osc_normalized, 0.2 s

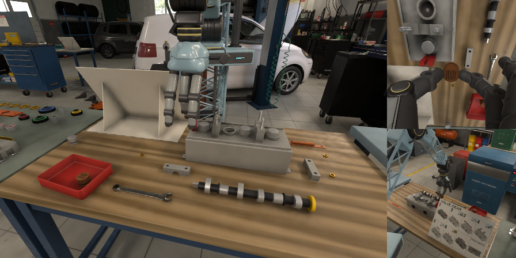R 713 -228 194, -1 0 -100, 91 -41 -1, 26, tips 0 -27 175, 30 94 176, 0 23 177, -30 94 176. Base. Camera 1221 -312 394, -87 16 -47, 18 98 0

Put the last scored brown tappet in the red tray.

[0.024, -0.314, -0.094, -0.003, -0.001, -0.006, 0.85, 0.000, 0.000, 0.000, 0.000, 0.000, 0.000, 0.000, 0.000, 0.000, 0.000, 0.000, 0.000, 0.000, 0.000, 0.000]
